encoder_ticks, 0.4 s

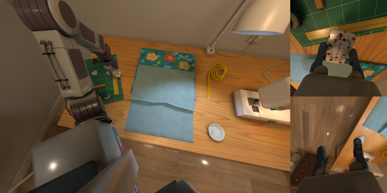R joints 170 3 -40 80 -83 -86 43, 317 -337 410, 0 0 -100, 0 100 0, 72. L joints 167 31 -61 121 3 -26 -107, 170 505 107, 0 -1 -100, 65 76 0, 57. Torso joints 554. Base. Head 64 69. Camera 185 50 661, 16 32 -93, 90 -44 0
3978,2085,1596,2962,1105,1072,2539,72,3948,2403,1357,3419,2079,1749,834,57,554,0,0,2048,2772,2830

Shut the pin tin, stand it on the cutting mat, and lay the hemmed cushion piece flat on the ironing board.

3979,2087,1599,2960,1107,1069,2540,72,3833,2502,1121,3294,1825,1740,739,53,554,0,0,2048,2772,2830
